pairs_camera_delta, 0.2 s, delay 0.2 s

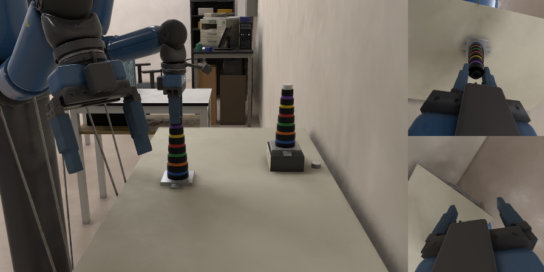R -127 24 566, 29 96 -3, -75 21 -63, 94. L -77 -52 1153, 2 95 30, 8 -30 95, 33. Base. Camera 480, -1 -95 -30

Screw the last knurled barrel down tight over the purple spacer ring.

R: position x=+0 y=+0 z=+0 | L: position x=-1 y=+0 z=+0 rotation rx=+0.0 ry=+0.4 rz=+0.2 grip=+15 | base forward=+0 left=+0 turn_left=+0.0
